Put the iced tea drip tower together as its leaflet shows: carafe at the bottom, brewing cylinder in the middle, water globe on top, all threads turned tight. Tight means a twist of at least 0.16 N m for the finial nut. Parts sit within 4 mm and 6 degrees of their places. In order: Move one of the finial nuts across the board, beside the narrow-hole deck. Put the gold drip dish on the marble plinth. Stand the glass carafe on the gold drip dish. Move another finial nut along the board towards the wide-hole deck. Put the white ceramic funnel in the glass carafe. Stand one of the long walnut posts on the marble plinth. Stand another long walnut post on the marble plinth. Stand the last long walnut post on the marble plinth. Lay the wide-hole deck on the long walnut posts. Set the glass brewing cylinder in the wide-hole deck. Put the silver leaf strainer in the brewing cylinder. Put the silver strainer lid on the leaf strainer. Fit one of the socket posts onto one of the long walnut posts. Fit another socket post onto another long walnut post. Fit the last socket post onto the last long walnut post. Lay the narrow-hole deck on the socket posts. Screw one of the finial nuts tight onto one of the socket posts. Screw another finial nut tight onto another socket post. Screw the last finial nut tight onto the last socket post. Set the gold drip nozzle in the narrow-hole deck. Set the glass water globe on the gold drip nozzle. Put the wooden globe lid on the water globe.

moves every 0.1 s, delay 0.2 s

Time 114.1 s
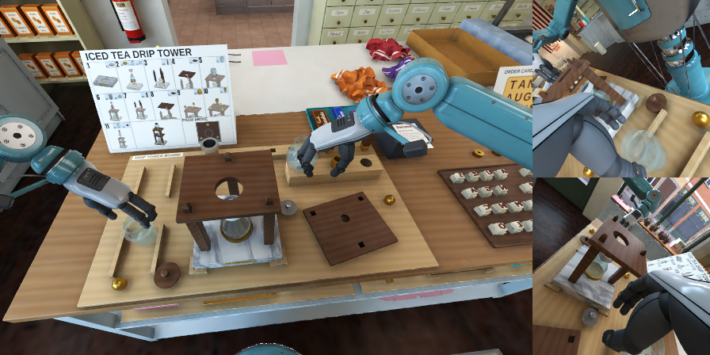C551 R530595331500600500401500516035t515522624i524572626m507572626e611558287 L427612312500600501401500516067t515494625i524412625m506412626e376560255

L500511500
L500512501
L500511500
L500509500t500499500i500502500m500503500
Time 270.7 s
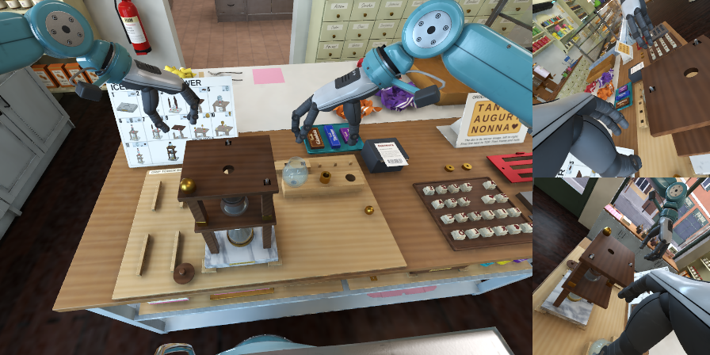C551 R530580339500600500401500517090t515493624i523596627m507600625e607550294 L452586357503600501418503443043t515482624i524424626m506424625e392531283

L496539513500494500500
L497542509501494500500
L498548505501493500500e505519503
L499554503501492500500e507521504
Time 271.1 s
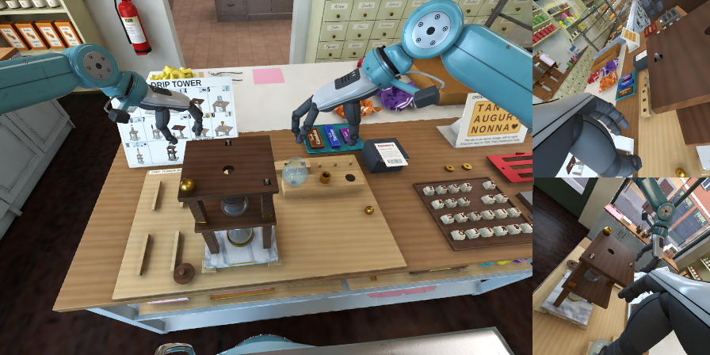C551 R530580339500600500401500517090t515493624i523596627m507600625e607550294 L450603362503600502423503436043t515482624i524424626m506424625e396540286

L500559501501492500500e509526504
L500563500501492500500e511530503
L500563500500493500500e515533503
L500562500500494500500e518536501
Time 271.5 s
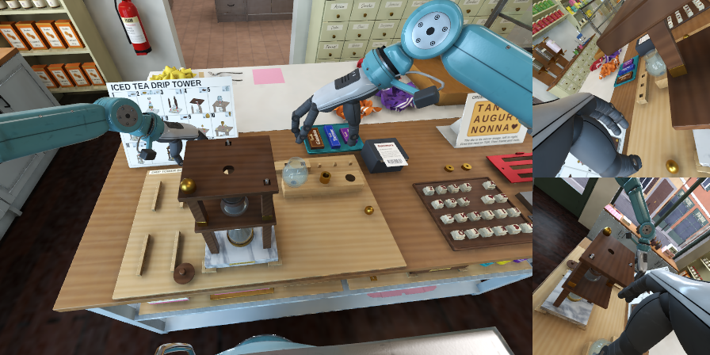C551 R530580339500600500401500517090t515493624i523596627m507600625e607550294 L450626363502600502430503428043t515482624i524424626m506424625e400551288

L500556500501494500500e519535500
L500548500501495500500e519532498
L499534500e517525498
L499522500e512518497
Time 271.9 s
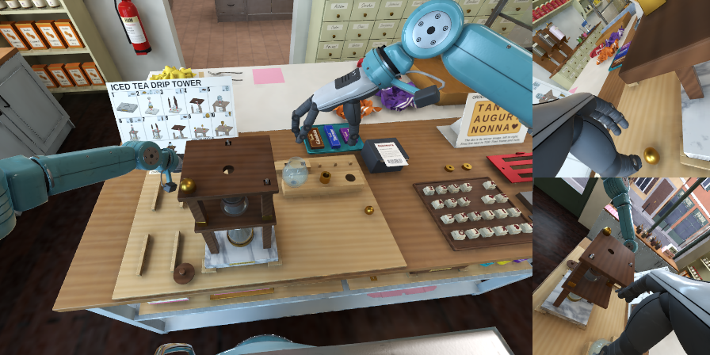C551 R530579339500600500401500517090t515493624i523596627m507600625e607550294 L450649362503600502436503423043t515482624i524424626m506424625e408565288

L500510501e506509498
L500504500e502503500
hold
L500500500
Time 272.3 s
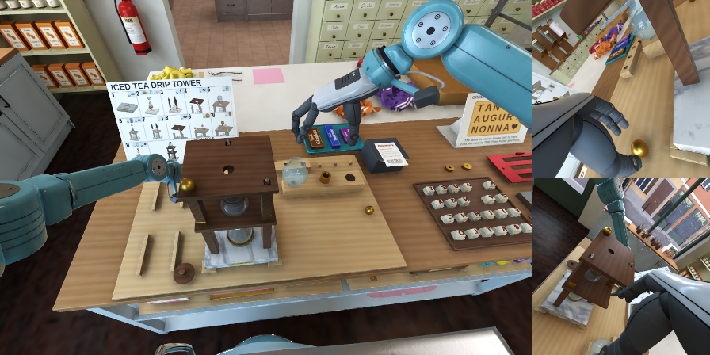C551 R530580339500600500401500517090t515493624i523596627m507600625e607550294 L450655362503600503437504423043t515482624i524424626m506424625e411570287

hold
L500502500
L500505500
L500506499
L500505499
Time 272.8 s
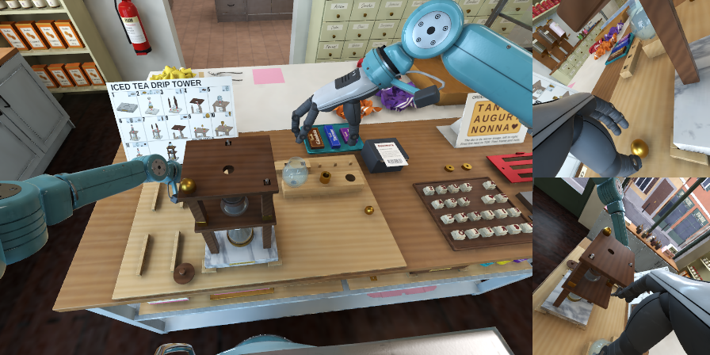C551 R530580339499600500401500517090t515493624i523596627m507600625e607550294 L450657362502600503437504423043t515482624i524424626m506424625e412571287

L500505500
L500506500
L500506499
L500505500
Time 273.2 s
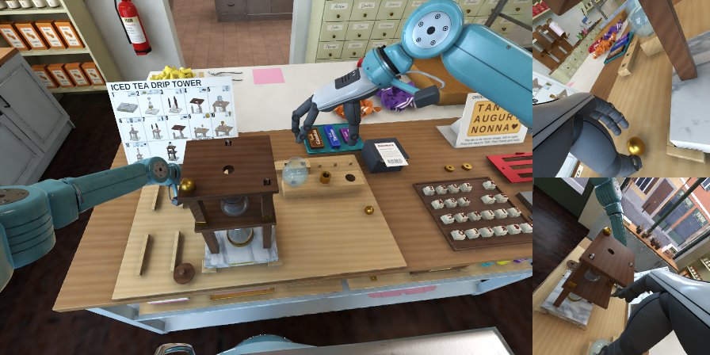C551 R530580339500600500401500517090t515493624i523596627m507600625e607550294 L450659362502600503437504423043t515482624i524424626m506424625e413573287

L500505500
L500506500
L500506500
L500505500
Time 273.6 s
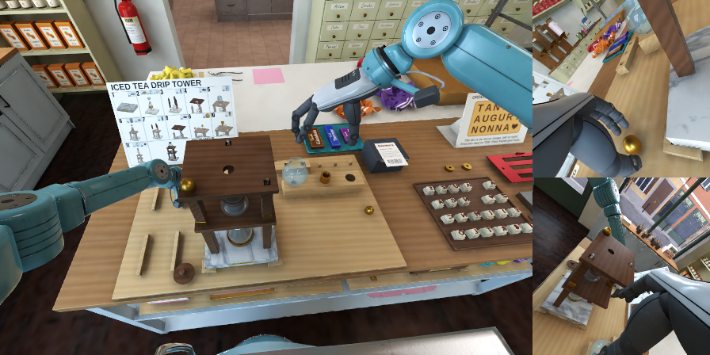C551 R530580339499600500401500517090t515493624i523596627m507600625e607550294 L450661362502600503437504423043t515482624i524424626m506424625e415575286

L500505500
L500505500
L500504500
L500503500
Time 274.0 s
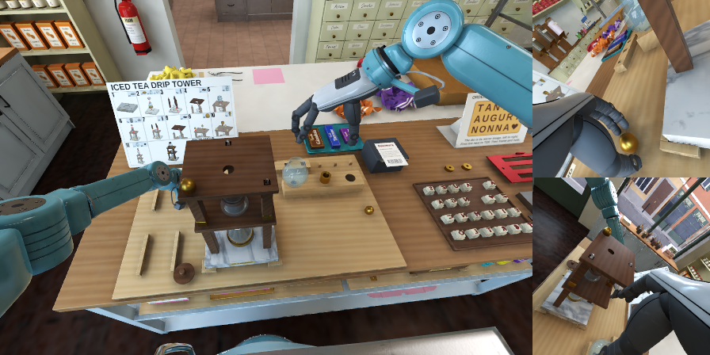C551 R530580339500600500401500517090t515493624i523596627m507600625e607550294 L450663362503600503437504423043t515482624i524424626m506424625e417577286

L500502500
L500500500
Lt499500500
hold
